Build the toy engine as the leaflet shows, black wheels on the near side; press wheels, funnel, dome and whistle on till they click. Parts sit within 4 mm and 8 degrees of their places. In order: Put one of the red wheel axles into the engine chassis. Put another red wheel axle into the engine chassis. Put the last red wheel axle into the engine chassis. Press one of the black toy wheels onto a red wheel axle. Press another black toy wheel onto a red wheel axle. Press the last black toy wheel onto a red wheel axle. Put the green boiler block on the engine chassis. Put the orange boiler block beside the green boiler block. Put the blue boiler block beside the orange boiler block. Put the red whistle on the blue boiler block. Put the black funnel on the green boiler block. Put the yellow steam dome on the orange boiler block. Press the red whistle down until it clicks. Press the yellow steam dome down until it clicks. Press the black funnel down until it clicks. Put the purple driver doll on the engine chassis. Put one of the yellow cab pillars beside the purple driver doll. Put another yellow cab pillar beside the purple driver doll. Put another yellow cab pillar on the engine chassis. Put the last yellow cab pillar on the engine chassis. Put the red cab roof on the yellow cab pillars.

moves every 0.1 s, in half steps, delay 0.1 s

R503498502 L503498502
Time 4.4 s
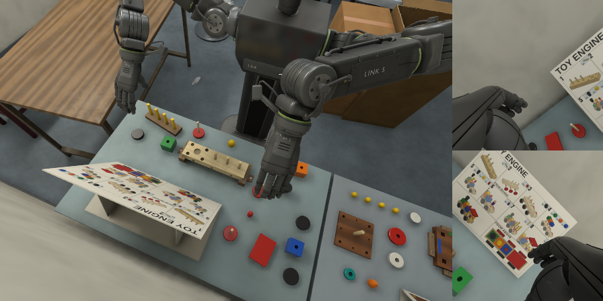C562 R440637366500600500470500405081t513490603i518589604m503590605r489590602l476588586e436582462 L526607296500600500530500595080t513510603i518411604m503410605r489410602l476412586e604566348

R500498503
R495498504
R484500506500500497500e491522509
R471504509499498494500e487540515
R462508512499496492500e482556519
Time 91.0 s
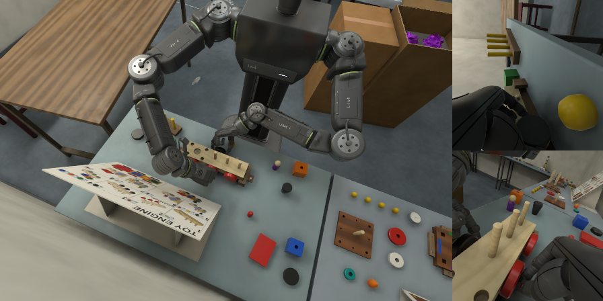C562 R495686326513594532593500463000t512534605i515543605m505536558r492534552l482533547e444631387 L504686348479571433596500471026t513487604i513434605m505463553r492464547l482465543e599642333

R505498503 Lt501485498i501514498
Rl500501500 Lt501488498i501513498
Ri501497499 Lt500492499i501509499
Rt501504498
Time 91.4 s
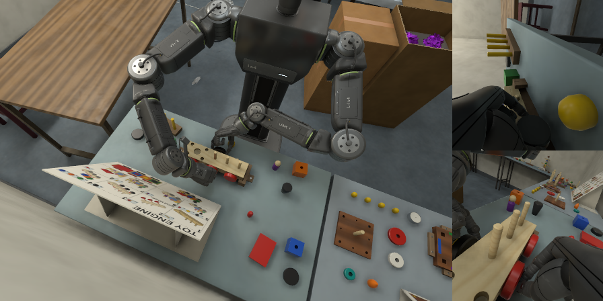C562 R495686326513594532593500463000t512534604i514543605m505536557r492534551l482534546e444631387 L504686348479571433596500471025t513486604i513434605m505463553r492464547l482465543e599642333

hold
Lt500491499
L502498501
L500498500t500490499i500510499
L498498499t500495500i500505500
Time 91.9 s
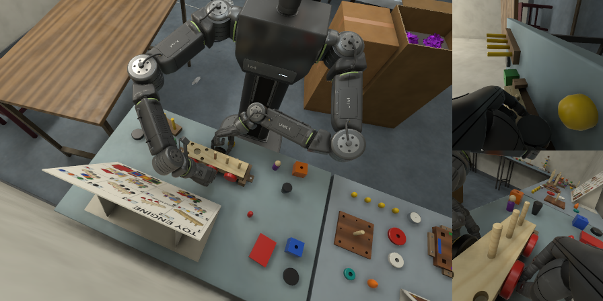C562 R495686326513594532593500463000t512534604i515543605m505536557r492534551l482534546e444631387 L504686348479571433596500471026t513487604i513434605m505463553r492464547l482465543e599642333

Lt501500500i501500500
Lt500501500i500499500
Lt500501500i500498500
Lt500502500i500498500
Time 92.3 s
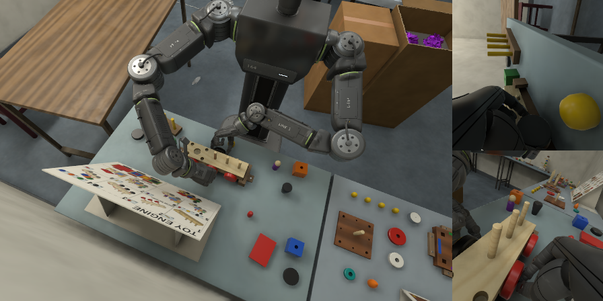C562 R495686326513594532593500463000t512534604i515543605m505536557r492534551l482534546e444631387 L504686348479571433596500471028t513489605i513433605m505463553r492464547l482465543e599641333

Lt500502500i500496500
Lt500505500i500494500m500501503r500502502l500500501
Li500494500m500500505r500503503l500502504
Lt500503500i499494500m500500505r500501505l500501503
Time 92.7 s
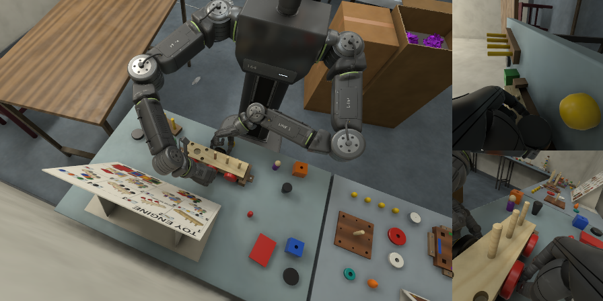C562 R495686326513594532593500463000t512534604i515543605m505536557r492534551l482534546e444631387 L504686348479571433596500471033t513492605i513429606m505463554r492465548l482465544e599641333

Lm500500505r500500503
Ri501498499 L504498505i499497499m500500505r500500502l500500501
L507498510i499498499r500500502l500500501
Rt500503499 L510498517t500499500i499500500m500500502
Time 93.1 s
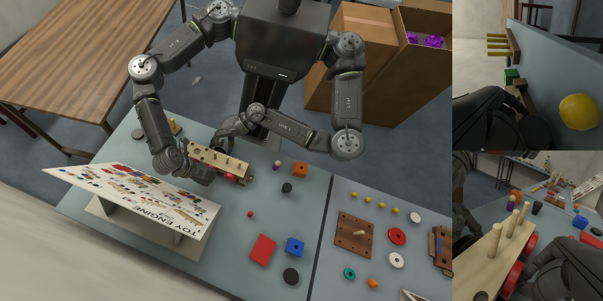C562 R495686326513594532593500463000t512534604i515543605m505536557r492534551l482534546e444631387 L504686348479571433596500471037t513494605i513425606m505463560r492466552l482466546e599641333

Ri500497499 L511498523i500503500r500500502l500500501e500500500
L511498520r500500502l500500501
hold
Ll501501502
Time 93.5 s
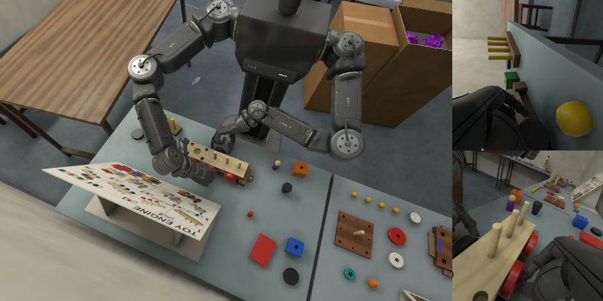C562 R495686326513594532593500463000t512534604i515543605m505536557r492534551l482534546e444631387 L506686351479571433596500471035t513493605i512427605m505463562r492466554l481466548e599642334

L502498504r500500501l501501502
Lt499497500i500506500
hold
Lt500496500i500506500
Lt500496500i500505500
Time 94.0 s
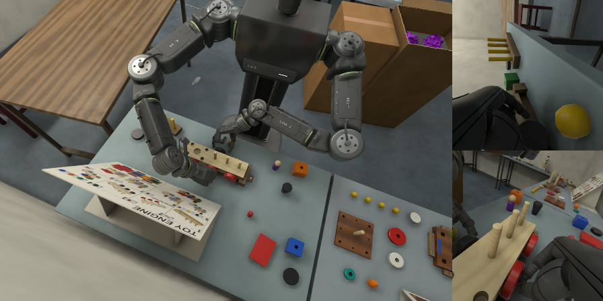C562 R495686326513594532593500463000t512534604i515543605m505536557r492534551l482534546e444631387 L506686352479571433596500471030t512491605i512433605m505463562r492466556l482467550e599642334

Li500505500
Lt500496500i500505500
Lt500496500i500504500
Lt500496500i500504500
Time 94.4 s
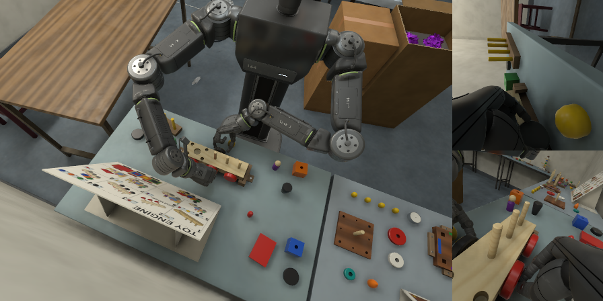C562 R495686326513594532593500463000t512534604i515543605m505536557r492534551l482534546e444631387 L506686352479571433596500471024t513487605i513438605m505463562r492466556l482467550e599642334

Lt500495500i500499500
Lt500495500
Lt500495500
Lt500495500
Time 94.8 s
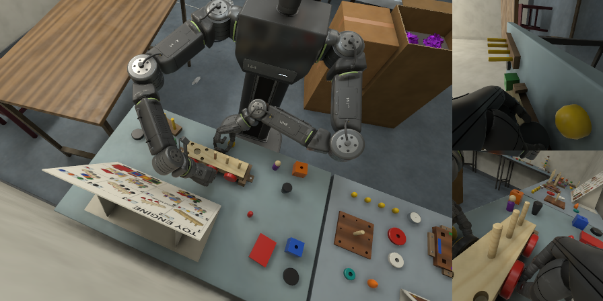C562 R495686326513594532593500463000t512534604i515543605m505536557r492534551l482534546e444631387 L506686352479571433596500471019t513482605i513437605m505463562r492466556l482467550e599642334

Lt500495500
Lt500495500
Lt500495500
Lt500495500
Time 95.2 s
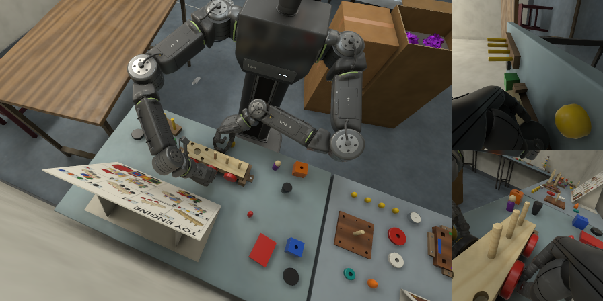C562 R495686326513594532593500463000t512534604i515543605m505536557r492534551l482534546e444631387 L506686352479571433596500471013t513476605i513437605m505463562r492466556l482467550e599642334

Lt500495500
Lt500495500
Lt500495500
Lt500495500
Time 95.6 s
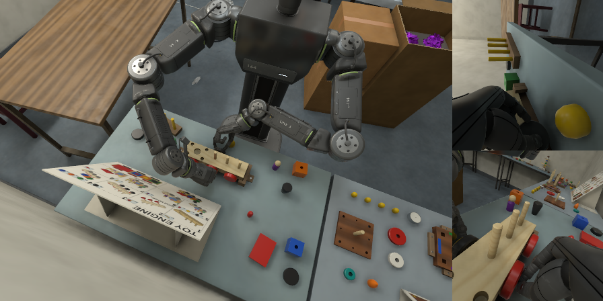C562 R495686326513594532593500463000t512534604i515543605m505536557r492534551l482534546e444631387 L506686352479571433596500471007t513470605i513437605m505463562r492466556l482467550e599642334

Lt500495499
Lt499496499
Lt500495498i501506499r500500499
Lt500494498i501508499m500500497r500500497l500500498
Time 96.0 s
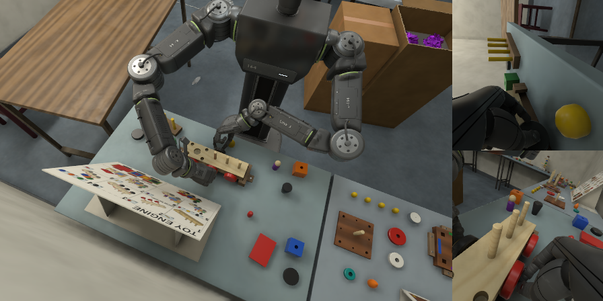C562 R495686326513594532593500463000t512534604i515543605m505536557r492534551l482534546e444631387 L506686352479571433596500471002t513465604i513437605m505463562r492466556l482467550e599642334

R502498501 L501498498t501496498l501500498
R501498498 L499498494t500497499
L500500490m500500497r500500498l501500498
R502500504 L498500489r500500498
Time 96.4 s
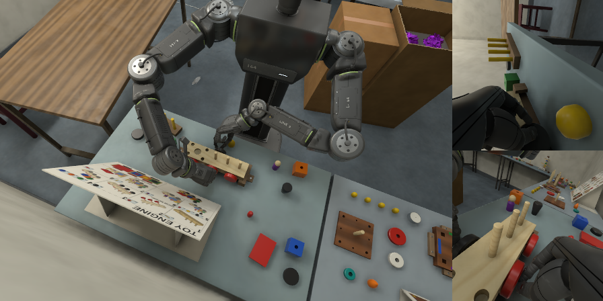C562 R495686326513594532593500463000t512534604i515543605m505536557r492534551l482534546e444631387 L505686352479571433596500471000t513460602i514442605m505463559r492466553l483467548e599642334

Rt501504499 L500502490m500500497r500500498
Lm500500499r500499498l500499499
hold
R504500505
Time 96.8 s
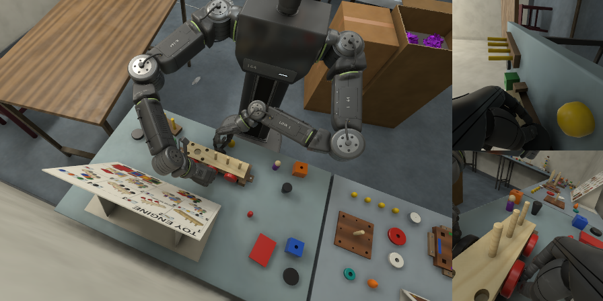C562 R495686325513594532593500463000t512535604i515544605m505536557r492534551l482534546e444631387 L505686351479571433595500470000t514459602i514441605m505463556r492466551l483467546e599642334

hold
hold
R505502511 L500502490
R507502515 L499502484
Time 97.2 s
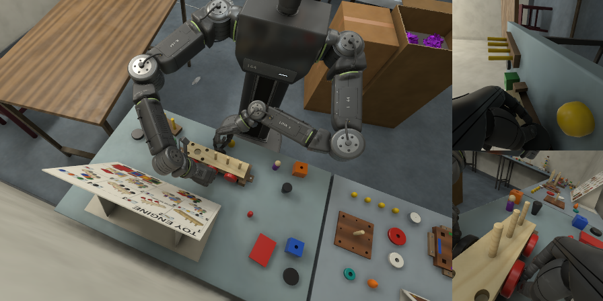C562 R495686326513594532593500463000t512535604i515544605m505536557r492534551l482534546e444631387 L505686351479571433595500470000t514459602i514441605m505463556r492465550l482466546e599642334

R507504517 L498504482
R509504519 L498504479
hold
Rt501506498i502493497 Lt495501501i500506499
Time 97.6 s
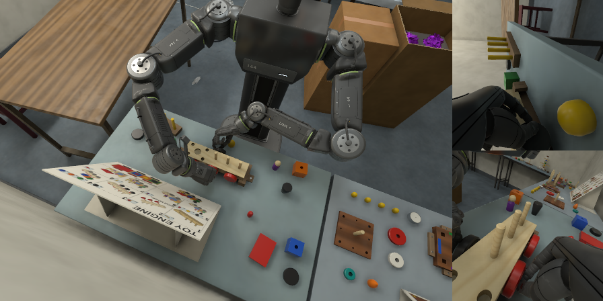C562 R495686326513594530593499463000t512535604i514545605m505536557r492534551l482534546e443631388 L504686350478572434595501469000t519456601i514441605m505463556r492465550l482466546e599641333

Rt502511496i503487495m500501499 Lt495501500i500507499m500500499r500499499l500499499
Rt502513495i503485494m500500498r499501498l500500498 Lt495500500i500508499m500499498
Rm500500497 Lt495499499i500509498r500499498l500499498
Ri502485494r500500498l500501498 L502502484
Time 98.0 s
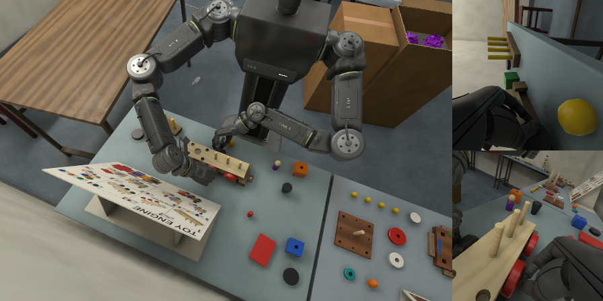C562 R495686326513594530593499462000t511537603i514544606m505537556r491535549l482534545e443631388 L504686350478572434595501469000t519456600i515441605m505462555r492464549l482465545e599641333

Rt503512496m500500498r500501498l500501498 L503502482i500510498m500500498r499499498
Ri503484494m500501498 L503502482
Rt503512496 L503502482
Rr500501499
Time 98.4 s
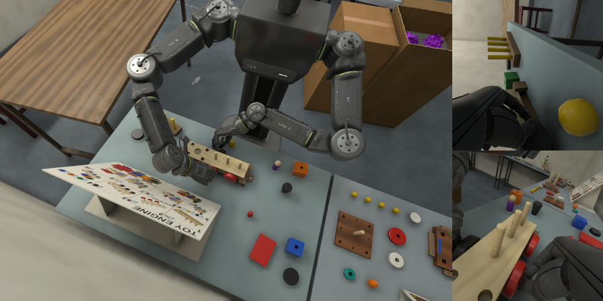C562 R495686326513594530593499462000t511538603i514544606m506537553r492536548l481535543e443631388 L504687350478572434595501469000t518453599i515442604m505462553r491464548l482465544e599641333

Rt503508497i503488495m500501499r500501498l500500499
Rt502502499i501495498m500501500r500500499l501500500
Rm500500502r500499502l501499502
Ri501494498m500499503
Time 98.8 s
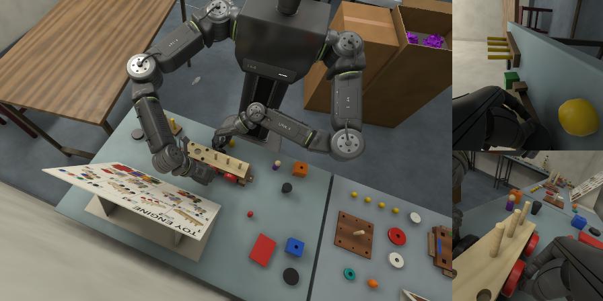C562 R495686326513594530593499462000t511536604i514545606m505538553r492536547l482535543e443631388 L504687350478572434595501469000t518452598i515443604m505462553r491464547l482465543e599641333

Rm500499503r500499503l500499503 L504502481
Rt502502499i502494498m500499502
Rm500500502
Rm500500501r500500501
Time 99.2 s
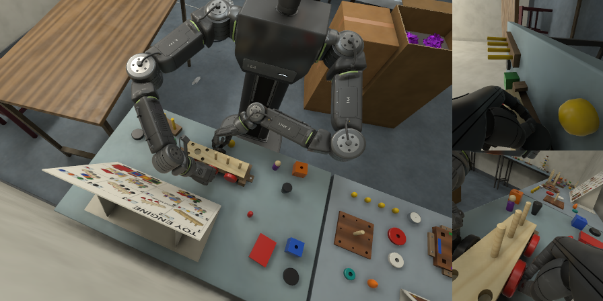C562 R495686326513594530593499462000t511536604i514545606m505537556r492535550l482534545e443631388 L504687349478572434595501469000t519452598i515443604m505462553r491464547l482465543e599641333

Rm500500501
hold
hold
R507504510t501505498i502492497 L505500486
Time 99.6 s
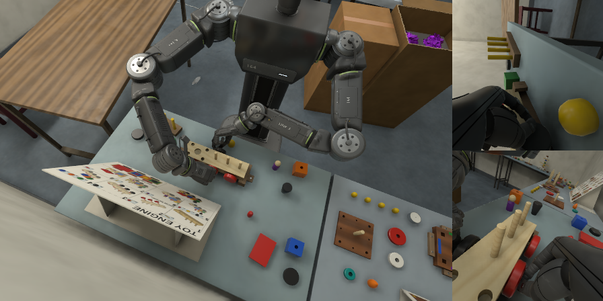C562 R495686326513594530593499462000t512536603i514545606m505537557r492535551l482534546e443631388 L504687349478572434595501469000t519452598i515443604m505462553r491464547l482465543e599641333

R507502505t502510496i503487495 L507498493
R504502501t502513496i503484494m500500498r500500498l500501499 L510496497
R504500498t502512496l500501498 L512494504l500500499
R501494496m500500498 L511494508
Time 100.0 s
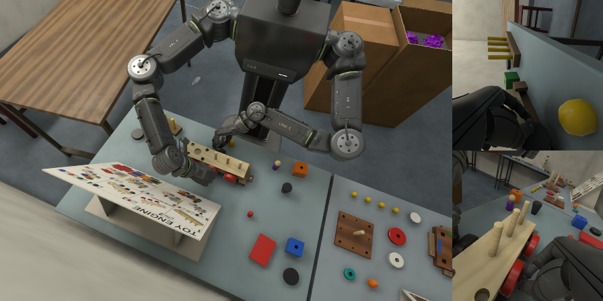C562 R495686326513594532593500463000t510537604i514543605m505537556r492535549l482535545e444631387 L504686350479571433595500470000t516453599i515441605m505462553r491464547l482465543e599641333

R496492488m500500498r500501498 L511494513
Rt504513496i503485494l500500499 L509496509
Rm500501498 Li500510497
Rt503509497i502490496m500501498r500501498l500501498 Li500505499
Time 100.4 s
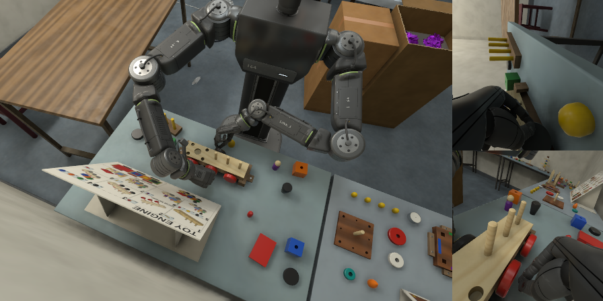C562 R495685324513594532593500463000t510536604i514542605m506537554r492536548l481535543e445631386 L506685351479571433596500471000t514456600i514447604m505462553r491464547l482465543e599642334

Rt503501499i501499500m500501500r499500500l501500500 Lt500497500i500505499
Rt502499500i500502501m500499504r500499503l501499503 Lt499507505i499499502m500501510r501503508l501502507
Ri500502501m500499506r500498506l501498505 Lt498507504i499500501
R502498501t502506498i501496498 Li499502501r500502507
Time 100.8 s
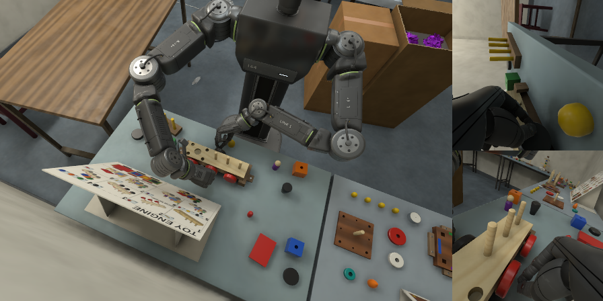C562 R495685324513594532593500463000t511534605i515544606m506537556r492535550l482534545e445631386 L506685351479571433596500471000t513460604i513447605m505464560r492466553l482467548e599642334

Ri501495498m500500502r500499502 Li500504500
Rt502506498i501494498r500500499l500500499 Lt500501500i500505500l500500501
R502498501i500496499m500500499 Li501505500
Li500505500
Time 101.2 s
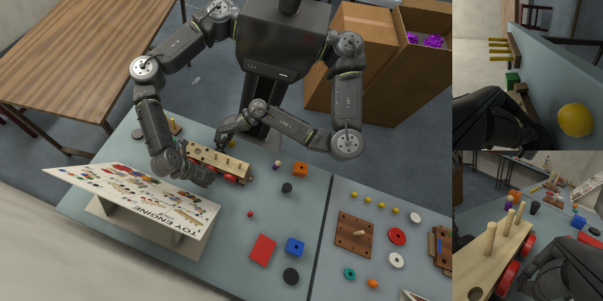C562 R495685324513594532593500463000t511536604i515543606m505537558r492534552l482533547e445631386 L506685351479571433596500471000t512463604i513451605m505463563r491467555l482467550e599642334

R502488501 L502492504i501505500
R500466497t501504498 L504478505i501506499
R494446498499502502500 L505462503500496503500t500502501i500503500
R482442504498506503500 L507448493504490508500t500513502i499490502
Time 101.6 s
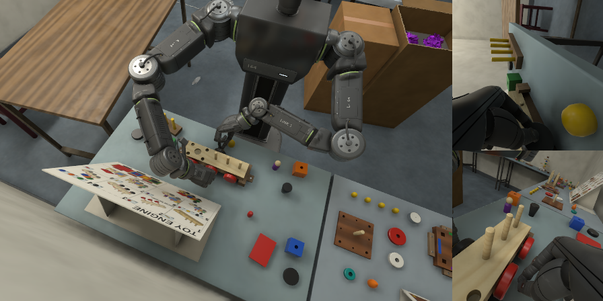C562 R494682324513594532593500463000t511535604i515543606m506537557r492535551l482533546e445630386 L506683352479571433596500471000t513465605i514455606m505463563r491467555l482467550e599641333

R464444513495510504500 L513440482510482514500t500527501i499475501
R442444523491516506500i501497499 L518436471513474519500t500531499i499470499
R426440528490520507500t501504499e448460563 L522438466515468523500
R412438534489524509500 L525444461517466524500
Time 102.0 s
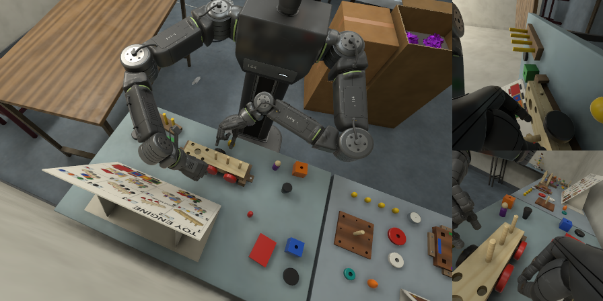C562 R487672326512596527590501457000t511535603i515543606m506537557r492535551l482533546e440625391 L508673348481574435598510483031t512491606i512431608m505463563r491467555l482467550e602639333

R406438536487524511500 L527452455516464526500e540498502
R403438537487526511500 L531460449516464526500
R403440537487526511500 L535468444514464525500
R403440537487526511500 L538474439514466525500
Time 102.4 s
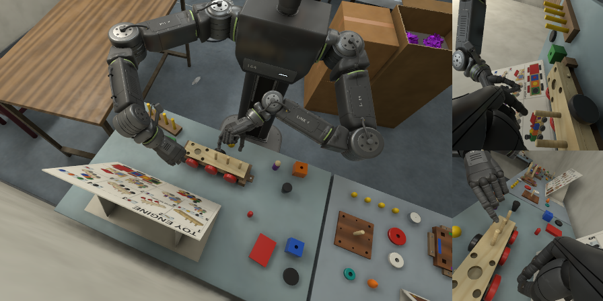C562 R467660332509598516581502441000t511535604i516543606m506537557r492535551l482533546e428617409 L514664339483578440596528509042t512498605i512423605m505463563r491467555l482467550e611639333

R405442538485526511500 L538480436516466526500
R406446536487526511500 L540484433516466526500
R412450534487524511500 L543488432517466524500
R422456530489520509500 L544488431517466524500
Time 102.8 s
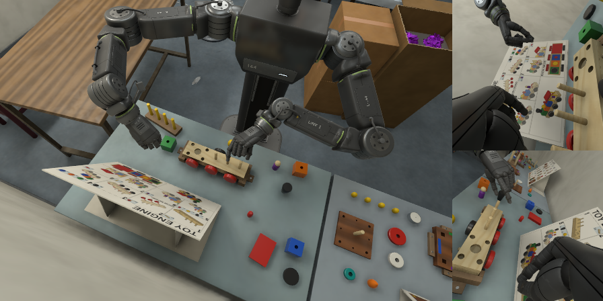C562 R452651338505600508571502430000t511535604i516543606m506537557r492535551l482533546e425615421 L519661328482581444587539529042t512498605i512423605m505463563r491467555l482467550e618641335

R433460526490518507500 L545490429517466524500
R441466524493516507500 L545492426516464526500e538502515
R454472519494514505500 L546494425514464525500
R475484511 L547494423514464525500
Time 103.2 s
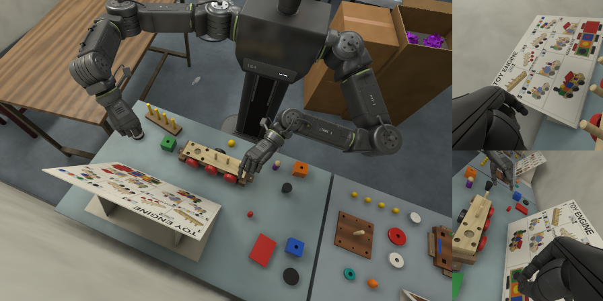C562 R439644342501600501563500422000t511535604i516543606m506537557r492535551l482533546e424614430 L527660315481584450572547551042t512498605i512423605m505463563r491467555l482467550e626642338

L549496424517466524500
L549498424516466526500
L549500424516466526500
L549500424516464526500
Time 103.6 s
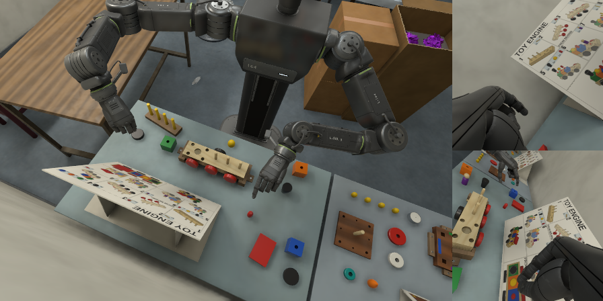C562 R437643343501600500561500421000t511535604i516543606m506537557r492535551l482533546e423613432 L535659301478586454551550570042t512498605i512423605m505463563r491467555l482467550e632642341

L549500424517464524500e511498505
L546500425515466523500
L546500425515466523500
L546502428516466526500
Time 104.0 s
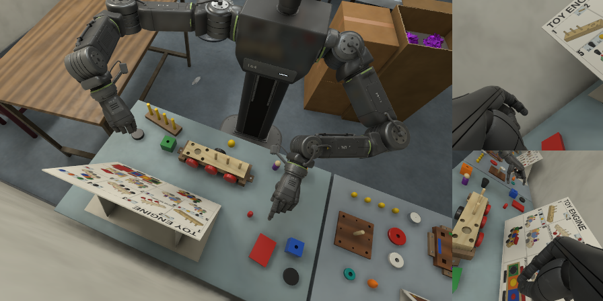C562 R437643343500600500561500421000t511535604i516543606m506537557r492535551l482533546e423613432 L544660286474587459524547585042t512498605i512423605m505463563r491467555l482467550e635643343

L546504428516464526500
L544506431516464526500
L543508432515466523500
Rt501503499 L543508432515466523500
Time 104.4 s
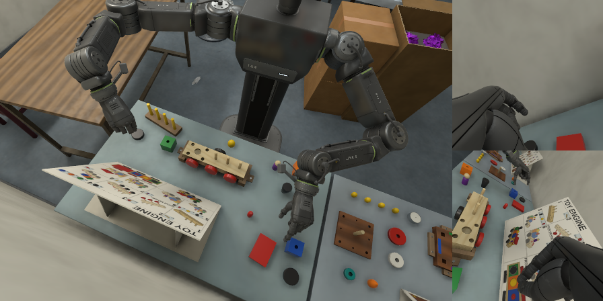C562 R437643343500600500561500421000t511535604i516543606m506537557r492535551l482533546e423613432 L552661273468587462498539592042t512498605i512423605m505463563r491467555l482467550e634644343

L543512435517466524500e484502491
Re500494497 L541514438516464526500e481504492
L539518442516464526500e477504491
L537524445515464523500
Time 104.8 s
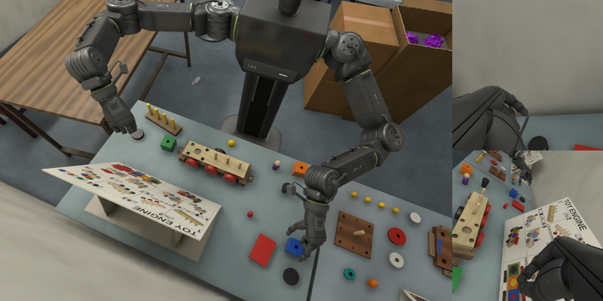C562 R437643343500600500561500421000t511535604i516543606m506537557r492535551l482533546e423613432 L559664261462585464473527592042t512498605i512423605m505463563r491467555l482467550e631645341

L533532450517466524500
L528540456517466524500
L524548463514466525500
L520554465514468522500
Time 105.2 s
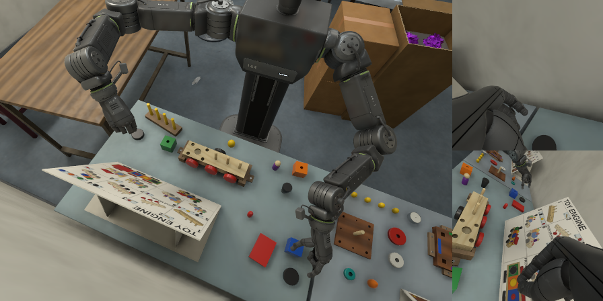C562 R437643343500600500561500421000t511535604i516543606m506537557r492535551l482533546e423612433 L564670252457583465451511586042t512498605i512423605m505463563r491467555l482467550e626647340

L515554469512472518500
L507548476508480513500
L502536487504488508500
L501520496
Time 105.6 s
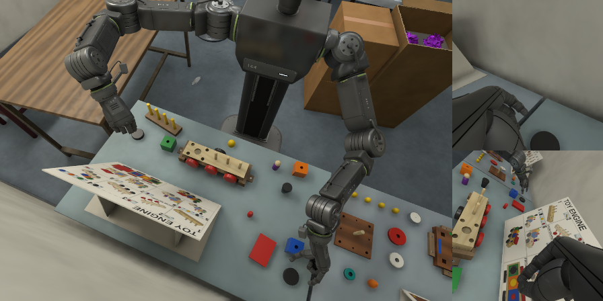C562 R437643343500600500561500421000t511535604i516543606m506537557r492535551l482533546e423612433 L565680247454581464439501579042t512498605i512423605m505463563r491467555l482467550e620650340

hold
hold
hold
L498510499
L496522495
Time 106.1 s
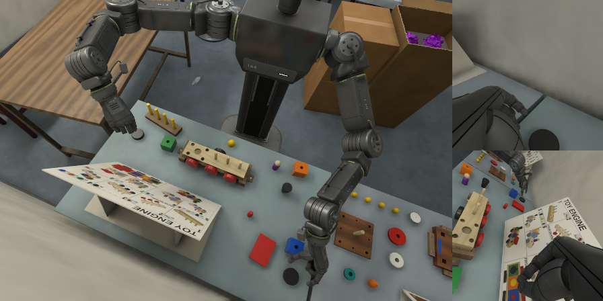C562 R437643343500600500561500421000t511535604i516543606m506537557r492535551l482533546e423612433 L565681247454581464438500579042t512498605i512423605m505463563r491467555l482467550e620651340

L493532493
L493532493
L492532494
L492532494
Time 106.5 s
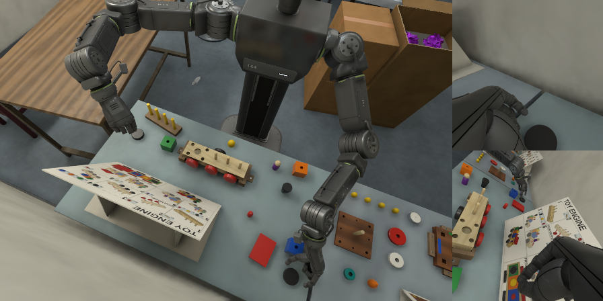C562 R437643343500600500561500421000t511535604i516543606m506537557r492535551l482533546e423612433 L564686246454581464438500579042t512498605i512423605m505463563r491467555l482467550e617652340

L493530495e481502496
L495524497
hold
L500504500
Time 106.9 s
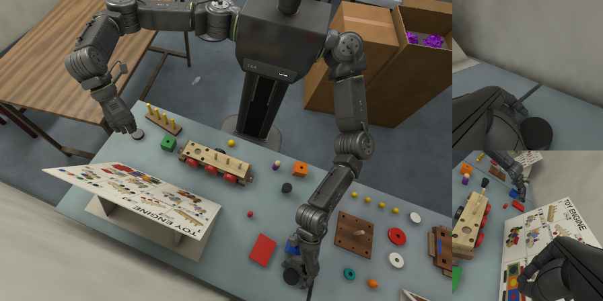C562 R437643343500600500561500421000t511535604i516543606m506537557r492535551l482533546e423612433 L562691244454581464438500579042t512498605i512423605m505463563r491467555l482467550e613653340

hold
Lt500496500i500504500
hold
Lt500496500i500504500
Lt499496500i500504500
Li500504500
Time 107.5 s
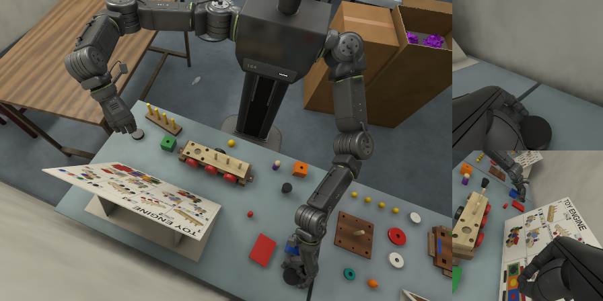C562 R437643343500600500561500421000t511535604i516543606m506537557r492535551l482533546e423612433 L562692244454581464438500579037t513495605i512427605m505463563r491467555l482467550e613653340

Lt499497500i500505500
Lt500496500i500505500
Li500505500
Lt500496500i500505500
Lt499496500i500505500
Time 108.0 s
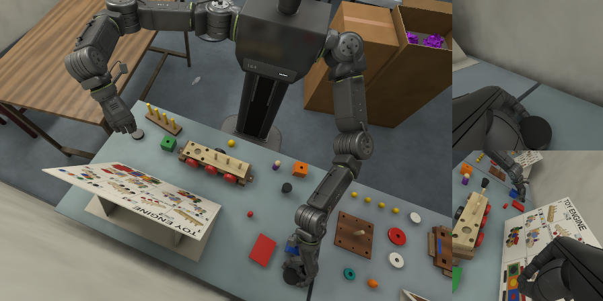C562 R437643343500600500561500421000t511535604i516543606m506537557r492535551l482533546e423612433 L562692244454581464438500579031t513492605i513432605m505463563r491467555l482467550e613653340

Lt499496500i500505500
Lm500500499
Lt500489499i501511498m500500497r500499498l500500498
Lt501482497i502517496r500500497
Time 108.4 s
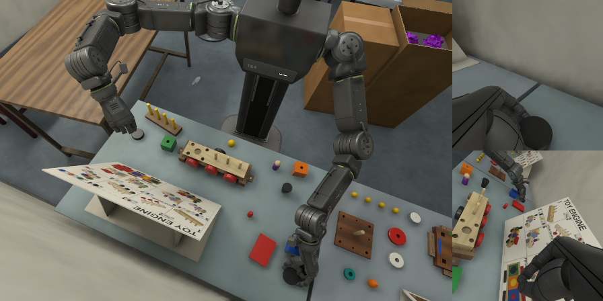C562 R437643343500600500561500421000t511535604i516543606m506537557r492535551l482533546e423612433 L562692244454581464438500579029t513491605i513435606m505463563r491467555l482467550e613653340

L502498501t501481497i502517496m500500497l501500498
L502490501t501479496i502518496m500500497r500500498l501499498
L500476503498502499500t500483498i501515497r500500498
L500460507498504496500t500489499i501510499m500500497r500500498l500500498
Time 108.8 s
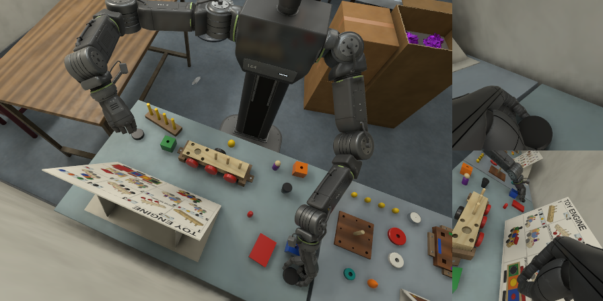C562 R437643343500600500561500421000t511535604i516543606m506537557r492535551l482533546e423612433 L562691244454581464438500579026t513488604i513437605m505463558r491466552l483467547e614653340

L500446514495512489500t500492499i500509499r500500498l500500498
L497438525491520481500i501509499m500500497r500500498
L495436535489528475500r500500498l500500498
L492440546488532472500t501490499i502510498m500500498r500499498l500499498
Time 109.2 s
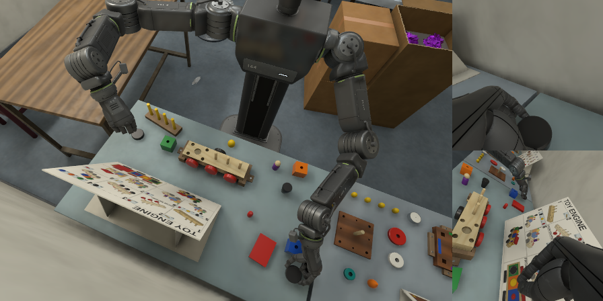C562 R437643343500600500561500421000t511535604i516543606m506537557r492535551l482533546e423612433 L562683246457583464444506582027t513489604i512436605m505463556r492466550l482467545e617651340

L490446552488534472500t501488499i501512498m500499498
L488450558486534471500t501486498i501514497e544476504
L489452561486532471500t501484498i501515497r500499499l500499499
L488452565486532471500t501482497i502517496
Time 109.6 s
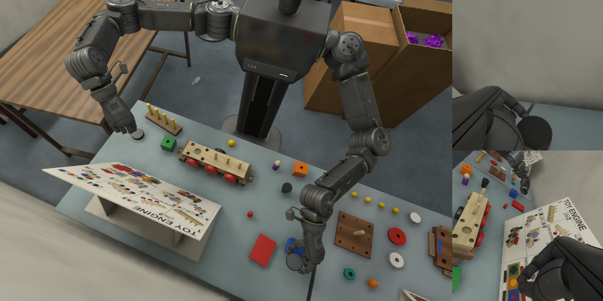C562 R437643343500600500561500421000t511535604i516543606m506537557r492535551l482533546e423612433 L560672256466587465466524591027t513489604i512436605m505462553r492465548l482466543e627646341

L488454565488532472500t502481497i503519496r500499499
L488456565489534470500
L488458562489534470500r500499499
L489462561488534469500t501481497
